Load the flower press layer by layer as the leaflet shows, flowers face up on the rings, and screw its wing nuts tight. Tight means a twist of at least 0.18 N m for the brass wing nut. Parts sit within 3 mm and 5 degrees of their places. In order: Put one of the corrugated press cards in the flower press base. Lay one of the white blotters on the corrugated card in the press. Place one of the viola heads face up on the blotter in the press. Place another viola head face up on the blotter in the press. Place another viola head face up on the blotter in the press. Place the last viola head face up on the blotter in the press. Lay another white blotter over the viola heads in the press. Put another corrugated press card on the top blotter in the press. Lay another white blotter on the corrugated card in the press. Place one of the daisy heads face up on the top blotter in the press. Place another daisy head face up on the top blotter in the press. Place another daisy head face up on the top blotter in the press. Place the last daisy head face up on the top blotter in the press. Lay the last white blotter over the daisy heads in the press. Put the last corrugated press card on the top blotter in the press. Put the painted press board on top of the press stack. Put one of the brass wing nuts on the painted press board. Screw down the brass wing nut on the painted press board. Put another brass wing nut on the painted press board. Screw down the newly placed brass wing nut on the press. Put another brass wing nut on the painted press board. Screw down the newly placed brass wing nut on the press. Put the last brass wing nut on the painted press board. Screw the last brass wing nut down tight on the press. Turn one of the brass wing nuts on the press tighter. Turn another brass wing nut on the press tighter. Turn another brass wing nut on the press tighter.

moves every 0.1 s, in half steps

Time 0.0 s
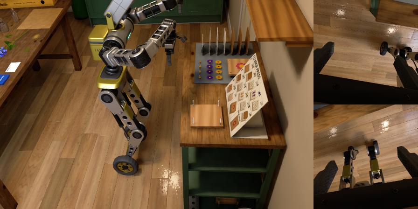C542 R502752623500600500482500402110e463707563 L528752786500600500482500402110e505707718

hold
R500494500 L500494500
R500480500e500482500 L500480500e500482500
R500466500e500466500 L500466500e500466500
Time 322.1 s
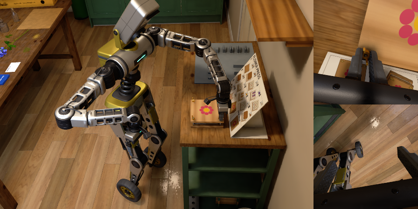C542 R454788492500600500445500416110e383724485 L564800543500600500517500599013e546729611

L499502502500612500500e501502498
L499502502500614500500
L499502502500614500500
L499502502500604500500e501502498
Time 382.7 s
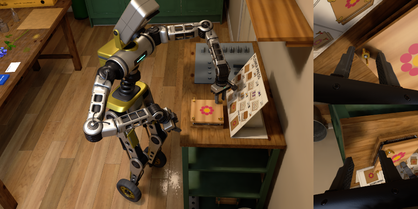C542 R506788524548581533476476594046e411740478 L568801578500600501415500447040e554719644

R550506555487470484500
R549506557487470484500
R549506557487472484500
R550508558487472484500e569516511
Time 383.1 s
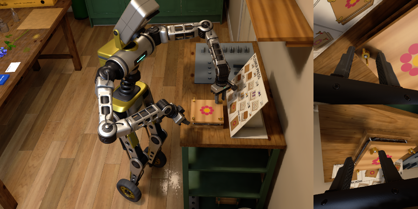C542 R517790536550578536454489588046e425746479 L568801578500600501415500447040e554719644

R550510558487472484500
R557518559490476487500
R561528557492482491500
R552534547
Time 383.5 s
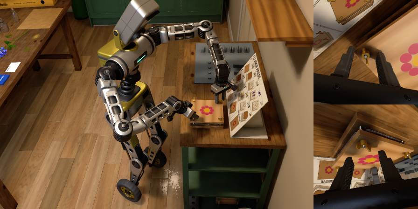C542 R529795549550577539439499579046e441751484 L568801578500600501415500447040e554720644

R535534530498498499500
R517530511
R506522502
R500512500
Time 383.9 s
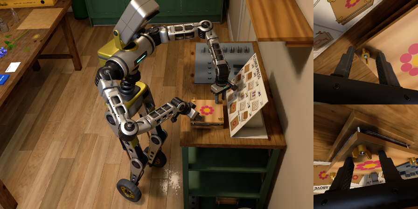C542 R533800551550577539439500579046e446754488 L568801578500600501415500447040e554720644

hold
R498504499500500500500
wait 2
R498508499
R498512499
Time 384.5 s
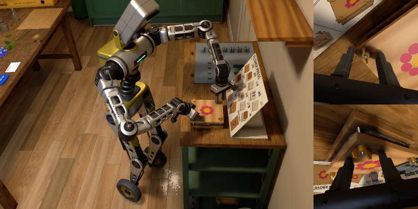C542 R533800551551576540439500579046e446755488 L568801578500600500415500447040e554720644

R498516499 L500500500
hold
R498518499
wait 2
L500502500500500500460
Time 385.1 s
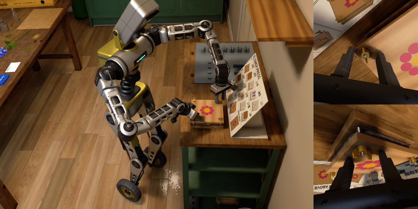C542 R533800551552576540439500579046e445755488 L568801578500600500415500447040e554720644

R498520499
hold
hold
hold
hold
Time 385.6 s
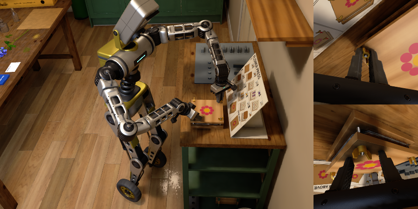C542 R533800551552576540439500579046e445755488 L568801579501600500415501447013e554720644

L501500498499512502500
L501500498499524502500
L501500498500530500500
L501500498500532500500
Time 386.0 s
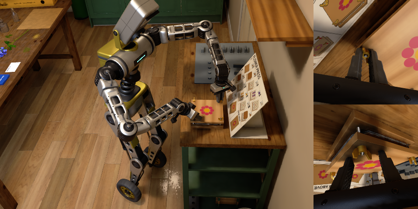C542 R533800551552576540439500579046e445755488 L568801579500600500408500461013e554720644

L501500498500532500500
L501500498500532500500
L500500497500532500500
L500500497500532500500e500496497
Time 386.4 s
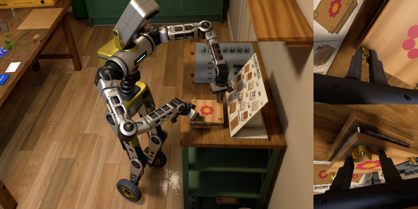C542 R533800551552576540439500579046e445755488 L568801579501600500402501481014e554721645

L500500497500532500500
L501500498500534500500
L500500500500528500500
L500500500500522500500
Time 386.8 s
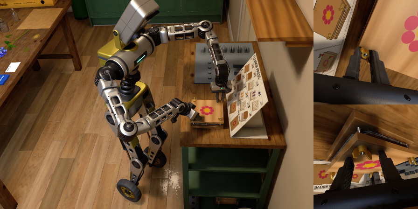C542 R533800551552576540439500579046e445755488 L568801578501600500400501498018e554720644

L500500500500518500500
L501502498500496500500
hold
hold
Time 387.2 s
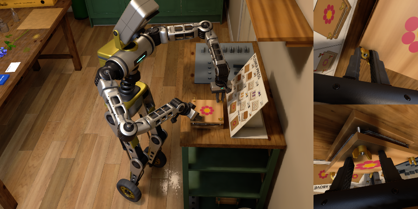C542 R533800551552576540439500579046e445755488 L568801578501600500400501495018e554721644

hold
hold
L500502500500498500500
L500502500500492500500
hold
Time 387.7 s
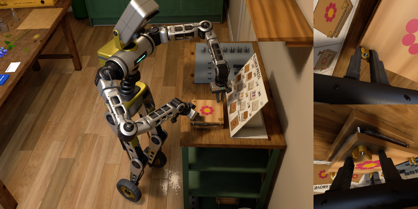C542 R533800551552576540439500579046e445755488 L568801578501600500400501490016e554721644

hold
L500502500500504500524
hold
hold
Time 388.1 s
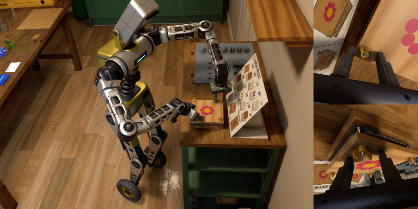C542 R533800551552576540439500579046e445755488 L568801578501600500400501491040e554721645

L503500500
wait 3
L503502500
hold
L504504498
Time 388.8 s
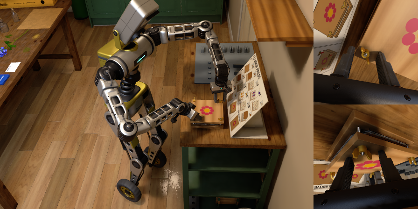C542 R533800551552576540439500579046e445755488 L568801579501600500400501491040e554721645

hold
hold
hold
R488498490 L497468500500500500540
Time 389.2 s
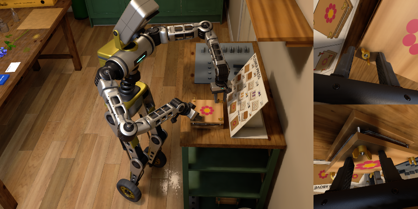C542 R533800551551576540439500579046e445755488 L568801578501600500400501491040e554721644

R474478478496502505500 L487436502500500500540
R453468463496502502500 L454430505500500500540e495456522
R435474450 L419442512502500501532
R426482442 L403450515
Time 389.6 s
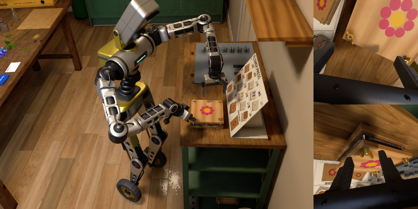C542 R523795544551577538440501580046e436751483 L559788580501600500400501491110e553713649

R426486445 L402454514
R437490454 L413460513
R453492466 L431470510
R476496482 L461484506
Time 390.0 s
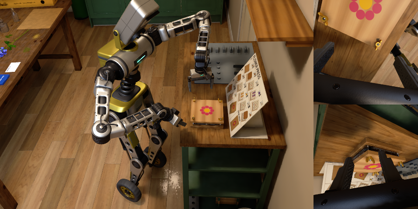C542 R510792534551577538440501580046e418745479 L540779582501600500400501491110e551708652

hold
R500502500
hold
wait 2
L498502499
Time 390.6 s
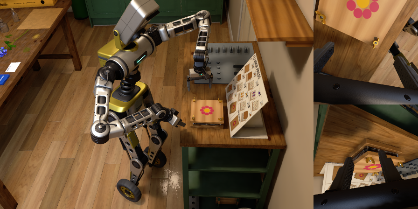C542 R509792533551577538440500580046e417745479 L539778582501600500400501491110e551708651

L497500500
L497500500
hold
hold
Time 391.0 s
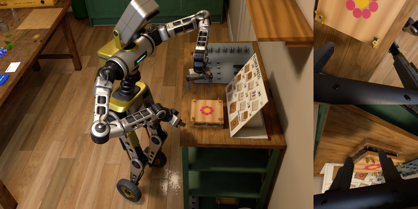C542 R509792533551577538440500580046e417745479 L538778582501600500400501491110e551708651

hold
hold
hold
hold
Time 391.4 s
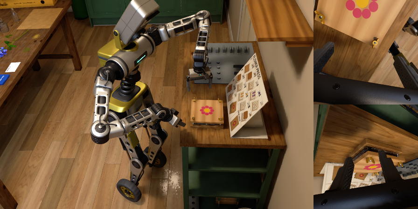C542 R509792533551577538440500580046e417745479 L538778582501600500400501491110e551708651

hold
hold
hold
hold
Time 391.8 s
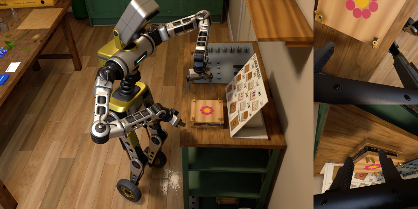C542 R509792533551577538440500580046e417745479 L538778582501600500400501491110e551708651

done
